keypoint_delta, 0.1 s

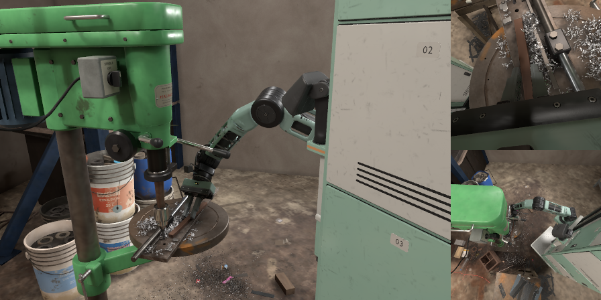R -137 592 1095, -30 67 -68, -92 0 40, 17. Camera 627, -1 31 95, 100 2 0

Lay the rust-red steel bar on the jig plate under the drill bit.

R494499488486500506518500492
